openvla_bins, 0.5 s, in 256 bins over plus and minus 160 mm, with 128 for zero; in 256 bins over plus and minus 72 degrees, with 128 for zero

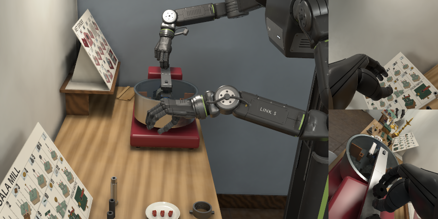R 5 -193 1787, -5 91 40, -24 38 -89, 35, tips 12 15 104, 20 63 106, 5 63 105, -8 33 54, -18 33 49. L -23 46 1111, -61 73 30, 79 55 26, 22, tips 12 -22 104, 18 -57 106, 3 -57 106, -11 -58 102, -23 -59 92. Base. Camera 795, 5 -91 -40

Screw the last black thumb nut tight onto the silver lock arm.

129 128 128 128 129 128 62 128 137 128 128 123 128 129 120 128 127 128 129 129 128 129 128 128 128 128 128 128 71 128 128 128 128 128 128 128 128 128 128 128 128 128 128 128 128 128 128
